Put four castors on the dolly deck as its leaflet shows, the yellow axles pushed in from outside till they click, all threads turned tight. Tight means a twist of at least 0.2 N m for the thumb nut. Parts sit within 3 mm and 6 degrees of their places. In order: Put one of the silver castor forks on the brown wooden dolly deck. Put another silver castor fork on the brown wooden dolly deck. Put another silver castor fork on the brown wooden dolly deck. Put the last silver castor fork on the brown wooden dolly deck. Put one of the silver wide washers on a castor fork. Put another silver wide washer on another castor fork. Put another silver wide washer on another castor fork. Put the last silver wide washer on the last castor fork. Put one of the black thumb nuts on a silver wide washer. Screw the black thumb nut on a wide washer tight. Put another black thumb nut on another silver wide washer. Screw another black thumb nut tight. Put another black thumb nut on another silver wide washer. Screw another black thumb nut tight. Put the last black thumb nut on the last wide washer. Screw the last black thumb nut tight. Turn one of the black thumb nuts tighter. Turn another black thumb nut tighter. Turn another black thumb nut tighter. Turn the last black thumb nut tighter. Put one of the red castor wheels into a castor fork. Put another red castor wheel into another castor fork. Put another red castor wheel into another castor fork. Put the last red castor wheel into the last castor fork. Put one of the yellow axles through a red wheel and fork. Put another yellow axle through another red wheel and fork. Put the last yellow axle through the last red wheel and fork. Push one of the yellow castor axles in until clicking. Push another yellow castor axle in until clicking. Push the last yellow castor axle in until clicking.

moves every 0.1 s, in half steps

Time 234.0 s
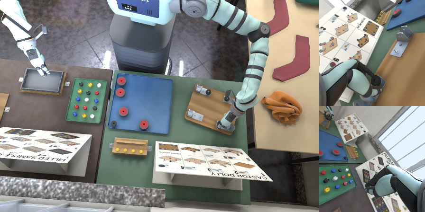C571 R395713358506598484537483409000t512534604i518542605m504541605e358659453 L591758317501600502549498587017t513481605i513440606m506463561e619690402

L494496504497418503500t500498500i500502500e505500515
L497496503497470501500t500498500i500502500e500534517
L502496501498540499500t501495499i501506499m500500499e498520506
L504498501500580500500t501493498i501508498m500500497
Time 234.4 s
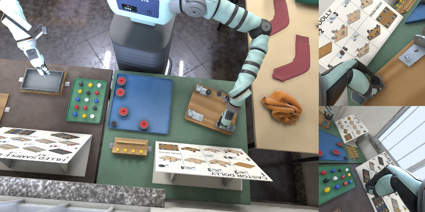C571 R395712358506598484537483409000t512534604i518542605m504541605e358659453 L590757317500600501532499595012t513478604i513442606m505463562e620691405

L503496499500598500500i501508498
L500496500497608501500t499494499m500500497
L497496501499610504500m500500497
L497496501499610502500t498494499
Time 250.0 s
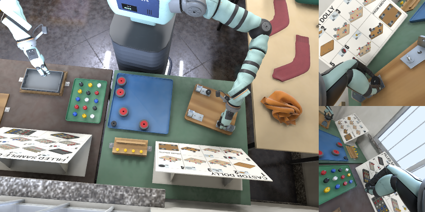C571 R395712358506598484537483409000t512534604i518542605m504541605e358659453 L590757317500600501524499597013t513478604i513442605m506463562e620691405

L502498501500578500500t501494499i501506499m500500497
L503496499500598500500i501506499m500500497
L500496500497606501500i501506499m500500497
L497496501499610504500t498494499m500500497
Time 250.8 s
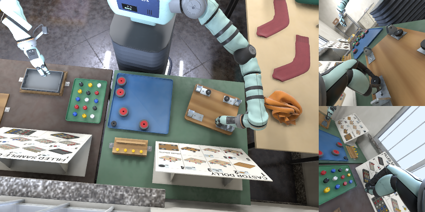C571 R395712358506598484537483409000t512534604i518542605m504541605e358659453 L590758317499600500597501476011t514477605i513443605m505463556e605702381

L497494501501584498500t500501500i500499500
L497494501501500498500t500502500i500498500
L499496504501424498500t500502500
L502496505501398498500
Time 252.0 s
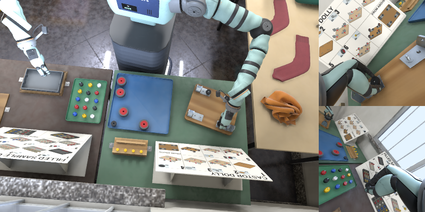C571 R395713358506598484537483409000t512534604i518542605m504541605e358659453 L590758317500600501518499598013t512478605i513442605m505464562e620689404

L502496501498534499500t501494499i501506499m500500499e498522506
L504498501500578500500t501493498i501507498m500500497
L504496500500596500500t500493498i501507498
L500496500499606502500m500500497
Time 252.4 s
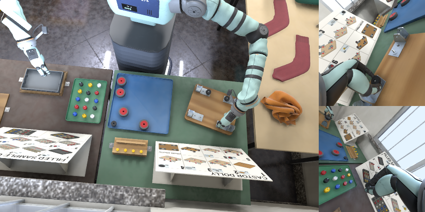C571 R395712358506598484537483409000t512534604i518542605m504541605e358659454 L590758317501600501570499572011t515476604i513443605m506463560e618695403

L497496501499610502500t498495499m500500497
L497496501499612502500
L497496501499610502500t498494499m500500497
L497496501500610500500t499496499i500505499m500500499
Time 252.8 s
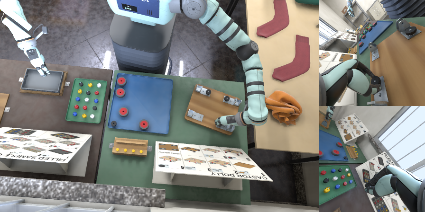C571 R395712358506598484537483409000t512534604i518542605m504541605e358659453 L590758317499600500600501496011t513477604i513443605m506463556e608703387

L497496501501610498500t500499500i500501500m500500501
L497494501501582498500t501500500i500499500
L497494501501500498500t500501500i500498500
L499496504501426496500t499501500i500498500
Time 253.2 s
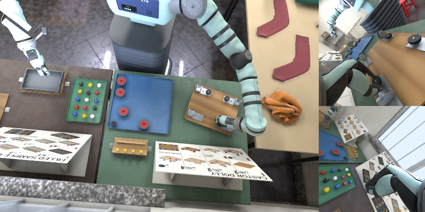C571 R395713358507599484537483409000t512534604i518542605m504541605e358658454 L590758316500600500595500470014t514479605i513442605m506463558e600702376

L502496505501396498500i500499500
L502496505500392500500i500501500
L501496503500392500500i500501500
L500498500500390500500t500501499m500500502
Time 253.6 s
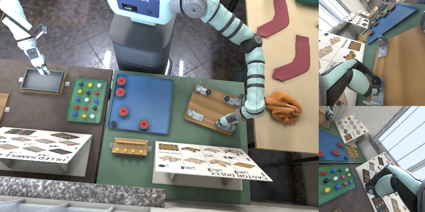C571 R395712358506598484537483409000t512534604i518542605m504541605e358658454 L590757317501600502587498550015t513479605i513442605m506463558e613701395

L502498501498390499500t500502500i500499500
L501496503496394500500t499499500m500500504
L496496505497404501500t500494499i501504499m500500502
L494496504499412502500t499497500i500502500m500500503e505498515
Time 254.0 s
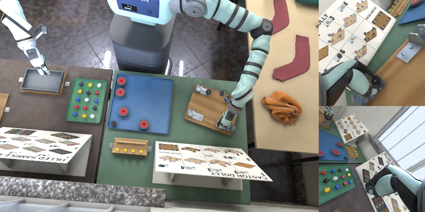C571 R395712358506598484537483409000t512534604i518542605m504541605e358659454 L590757317501600502528498596013t513478604i513442605m506464561e620689403

L497496501497440501500t500498500i500503500
L502496501496474500500i500501500m500500501
Lt501493498i500504499m500500498
Lm500500497
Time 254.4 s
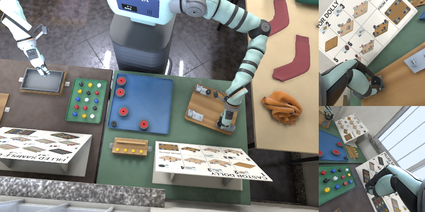C571 R395712358506598484537483409000t512534604i518542605m504541605e358659453 L590757317500600500508500600012t512478604i513443605m506464561e620692406

Lt501492498i500505499
L500498500m500500497
Lt502494499
L499500502500528500500m500500497
L501500503501564498500m500500497
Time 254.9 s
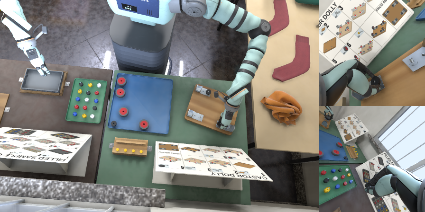C571 R395712358506598484537483409000t512534604i518542605m504541605e358659453 L590758317500600500517500598011t513477604i512443605m506464558e620691405

L504498501501582498500
L503498499500594500500
L500498500499606502500t498495499i501505499m500499498
L497498501499610504500
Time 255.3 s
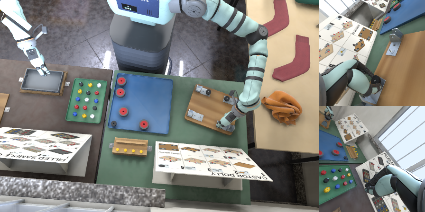C571 R395712358506598484537483409000t512534604i518542605m504541605e358659453 L590758317501600500577499564011t515476604i512443605m506463555e617697400

L497498501501610503500
L497498501502610501500
L497496501501610498500t499496499i501503499
L497496501501610498500t500499500i500501500
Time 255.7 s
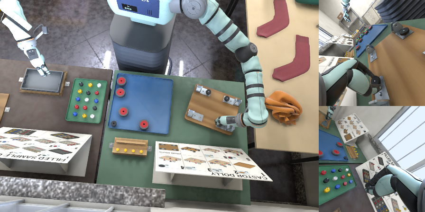C571 R395712358506598484537483409000t512534604i518542605m504541605e358659453 L590758317499600499599501485012t514477604i513443605m506463554e605702381

L499496502501582498500t500501500i500499500
L499496502501500498500t500501500i500498500
L499498504501426496500t500501500
L502496507501396498500
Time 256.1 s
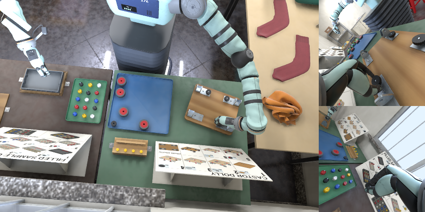C571 R395713358507598484537483409000t512534604i518542605m504541605e358658454 L590758316500600500598500479015t514479604i513441605m506463554e604702380

L504496506500390500500i500501500
L501496503500390500500i500501500
L499498502500390500500t499502500i500500501m500501504
L499498502500390500500t499502500
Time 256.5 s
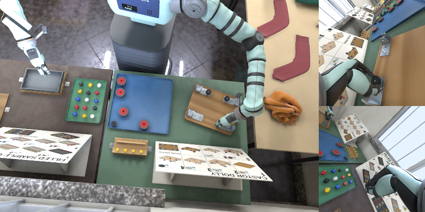C571 R395712358506598484537483409000t512534604i518542605m504541605e358659454 L590758317501600501581498558015t514479604i513441605m506463555e616699399

L499496502497394501500t498497500i500502500m499500508
L499496504497404501500t499497500
L494498504497416501500t499500500e505498515
L497496503497464501500t500499500m500500501e499538519
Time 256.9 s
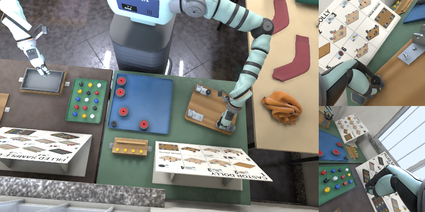C571 R395712358506598484537483409000t512534604i518542605m504541605e358659453 L590758317500600502521498598013t513478605i513442605m505463562e620689404

L502496501497532501500t501495499i501506499m500500499
L504498501500578500500t501493499i501507499m500500497e493520491
L504496500498598499500
L500496500497606501500t499494499i501507499m500500497
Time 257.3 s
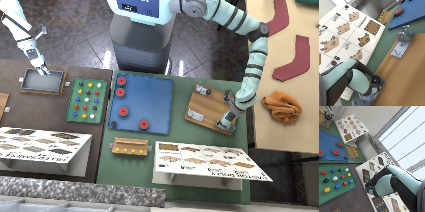C571 R395713358506598484537483409000t512534604i518542605m504541605e358659453 L590758317501600501563499578011t515476604i513443605m505463560e618696403

L497496501499610502500m500500497
L497496501499610502500i501507498
L497496501500610500500m500500497
L497496503501610498500t499496499i500505499m500500499
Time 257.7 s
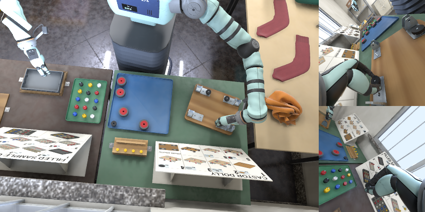C571 R395712358506598484537483409000t512534604i518542605m504541605e358659454 L590758317499600499600501506011t514477605i513443605m505463557e608703387

L497496503501610498500t500499500i500501500m500500501
L499496502501582498500t501500500i500499500
L499496502503500499500t500501500i500498500
L499496504503426497500t499502500i500498500
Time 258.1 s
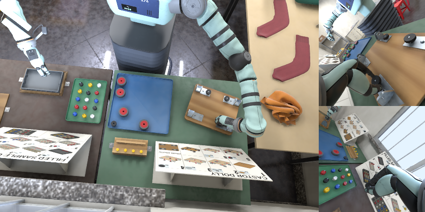C571 R395713358506599484537483409000t512534604i518542605m504541605e358658454 L590758317499600500592501461014t514479605i513442605m505463557e600703375

L502496505501396498500t499502499i500497500
L502496505500390500500
L501496503500390500500
L500496500498390499500t500501500m500500502
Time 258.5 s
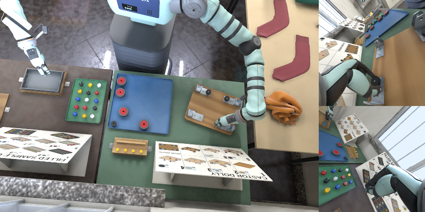C571 R395712358506598484537483409000t512534604i518542605m504541605e358658454 L590758317501600501591499540017t513480604i513439605m505463557e613702395

L500498500498390499500i500501500m500500504
L499496502497394501500t500497501i500504500m500500505
L499496504497406501500t500496500i500505500m500500503
L494496504497416501500i500505500e506492513
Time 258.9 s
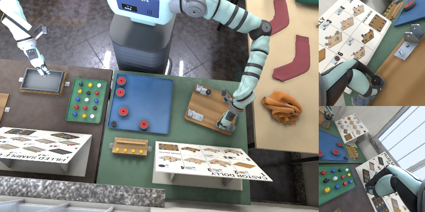C571 R395712358506598484537483409000t512534604i518542605m504541605e358659454 L590758317501600502536498593014t513479605i513442605m505463562e620689403

L495496502497462501500t500496499i500504499
L502496501497530501500t500494498i501507498m500500497
L504498501500576500500
L504496500498594499500t500494499
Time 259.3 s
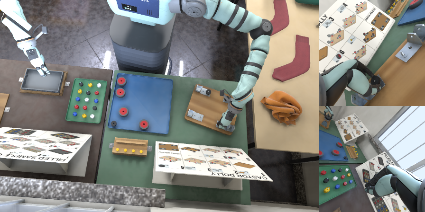C571 R395712358506598484537483409000t512534604i518542605m504541605e358659454 L590758317501600501545498589011t514477604i513443605m505463560e620690403

L500494500497606501500m500500497
L497496501499610502500
L497496501499610502500t498495499i500507499m500500497
L497496501499610502500
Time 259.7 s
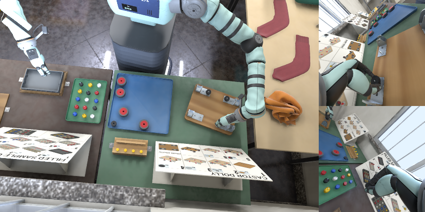C571 R395712358506598484537483409000t512534604i518542605m504541605e358659454 L590758317500600500596500529011t514476604i513443605m505463557e612701392

L497496501500612500500t499497499i501505499
L497496501501610498500t500499500i501501500m500500501
L497494501501590498500t501500500i501499500
L499494502501510498500t500501500i500498500
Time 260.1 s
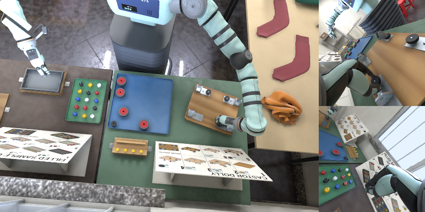C571 R395713358506598484537483409000t512534604i518542605m504541605e358658454 L590758317499600499589501454013t514478604i513442606m505463557e599702374

L499496504503430499500t500501500i500498500
L500496504501398498500
L502496505500392500500i500500499
L501496503499390502500i500501500
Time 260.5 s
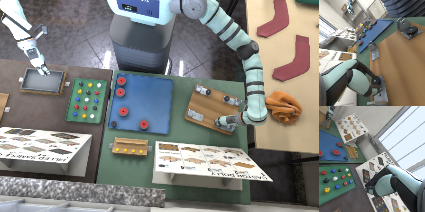C571 R395712358506598484537483409000t512534604i518542605m504541605e358658454 L590758317501600501598499518015t514479604i513441605m505463557e610702389

L500496500498390499500t500502500i499500500m500500502
L500498500498390499500t499502500i500499500
L499498502497394501500t499497500i500503500m500500505
L497496503497406501500t499497500i500503500
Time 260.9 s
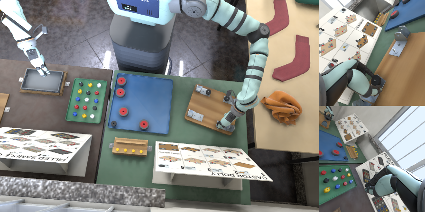C571 R395713358506598484537483409000t512534604i518542605m504541605e358659454 L591758317501600502552498585015t514480604i513441605m505464559e619691402

L494496504497418501500t500494499i501506499m500500501e506484511
L497496503497436501500t499500500i500503500m500500501e499536519
L500494500496466500500t500497499i500504499
Lt501493499i500506499m500500498
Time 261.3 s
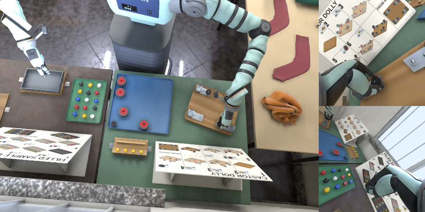C571 R395712358506598484537483409000t512534604i518542605m504541605e358659453 L590758317500600500509500600013t512479604i513443605m505464562e620692405

Lt502492498
L501496503m500500497
L499498502500516500500m500500497
L499498502502550501500
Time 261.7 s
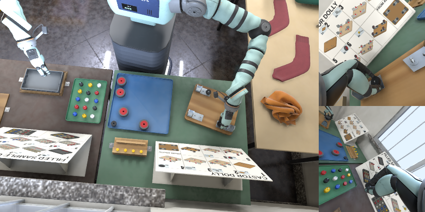C571 R395712358506598484537483409000t512534604i518542605m504541605e358659453 L590758317500600500514500599012t513478604i513444605m505464559e620691405

L502496501503574499500m500500497
L504496500500588500500
L502496501499602502500
L499496502499610502500t498494499i501506498m500499498
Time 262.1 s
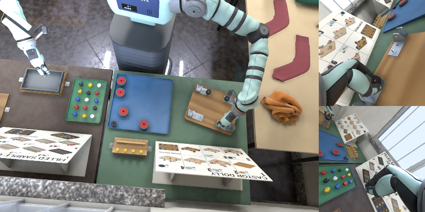C571 R395713358506598484537483409000t512534604i518542605m504541605e358659453 L590758317501600501571499570011t515477604i512443605m505464556e618695401

L497496501499610502500
L497496501499610502500
L497496503500610500500t498495499i501506499
L497496503501610498500t499498500i500503500
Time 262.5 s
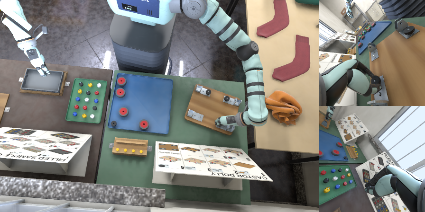C571 R395712358506598484537483409000t512534604i518542605m504541605e358659453 L590758317499600499600501494012t514477604i512443605m505463554e606702384

L499496502501604498500t501500500i500499500
L499496502501534496500t501501500
L499496504503448497500t500502500i500498500
L502496507503404499500
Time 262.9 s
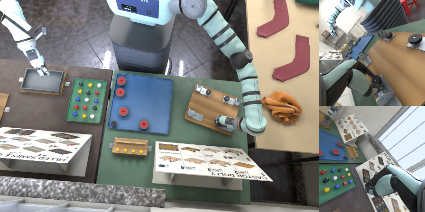C571 R394713358507598484537483409000t512534604i518542605m504541605e358658454 L590758316500600500596500471015t515479605i512442605m505463554e602702378

L502496505500392500500i500499500
L501498503500390500500
L499498502500390500500t499501500m500501503
L499498502498390499500i500499500m500501506
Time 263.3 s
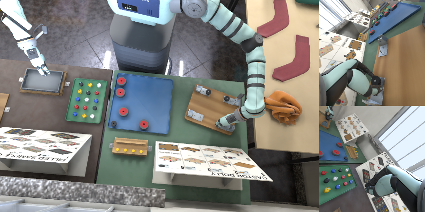C571 R395712358506598484537483409000t512534604i518542605m504541605e358659454 L590758317501600501586499551015t514480605i512441605m505463555e615699397

L501496503498392499500t498498500i500501500m500501508
L499496504497402501500t499498500
L496498505497414503500t500494499i501506499m500500501e510466513
L495496502497436503500t499498500i500503500m500499501e500526515
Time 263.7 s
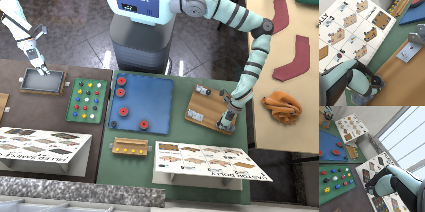C571 R395712358506598484537483409000t512534604i518542605m504541605e358659453 L590758317500600501528499596013t513478604i513442605m505464562e620687403

L500496500498498499500t500498500e498528510
L504498501501560498500t502493498i501505499m500500499e496514494
L504498501500590500500m500500497
L500496500499602502500t500493498i501507498
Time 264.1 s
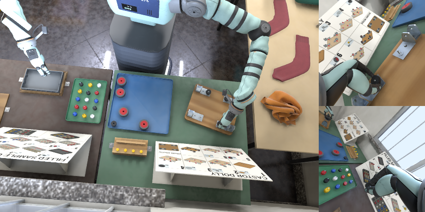C571 R395713358506598484537483409000t512534604i518542605m504541605e358659453 L590758317501600501554498584011t514476604i513442605m506464561e619693403

L498494499499610502500m500500497
L497496501499612502500m500500497
L497496501499610502500t498494499i501507499
L497496501500610500500t498495499i501506499m500500498
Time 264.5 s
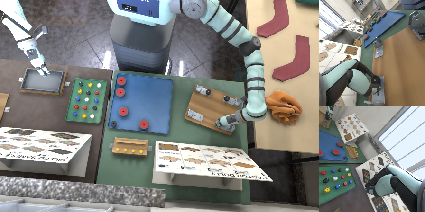C571 R395712358506598484537483409000t512534604i518542605m504541605e358659454 L590758317500600500599500517011t514476604i513442605m506463557e610703389

L497496503500610500500t500498500i501503500m499500500
L497496503501606498500t501500500i500499500m500500501
L497494501501544498500t501501500
L499494502503456499500i500498500
